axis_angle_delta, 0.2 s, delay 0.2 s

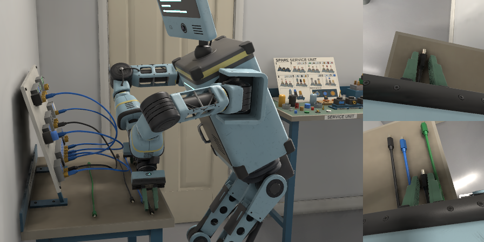R 351 -185 22, -2 -71 -70, -100 3 0, 17. L 365 319 22, 1 70 -71, 100 -2 -1, 21. Base. Camera 611 1815 674, -22 -95 -23, -97 22 1

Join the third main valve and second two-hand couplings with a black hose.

right position: 0.0 0.0 -0.7; rotation: 0.40 0.18 0.90 0.1
left position: 0.0 0.0 -0.7; rotation: -0.33 -0.34 -0.88 0.1
base: 0.0 0.0 0.0
